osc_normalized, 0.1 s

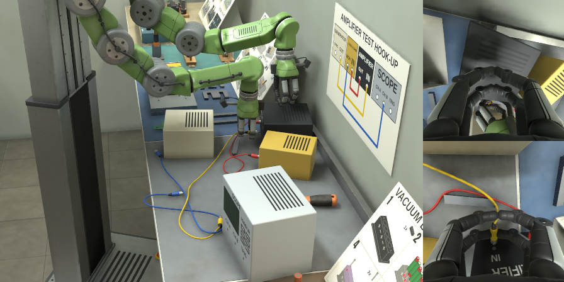R 464 131 33, -6 11 -99, -25 96 12, 0, tips 18 1 129, 18 14 130, -18 11 130, -18 -10 129. L 582 219 126, 10 -16 -98, 52 -83 19, 0, tips 18 6 142, 18 -4 143, -18 -4 142, -18 6 143. Base. Camera 806 -1637 1014, -22 84 -49, 97 25 0

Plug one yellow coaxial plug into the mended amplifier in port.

[0.020, 0.004, 0.001, 0.000, 0.000, 0.000, 1.00, 0.000, 0.000, 0.000, 0.000, 0.000, 0.000, 0.000, 0.000, 0.000, 0.000, 0.000, 0.000, 0.000, 0.002, -0.022, 0.000, 0.000, 0.000, 1.00, 0.000, 0.033, 0.016, 0.000, -0.048, 0.026, 0.000, -0.048, 0.023, 0.000, 0.046, 0.023, 0.000, 0.000, 0.000]
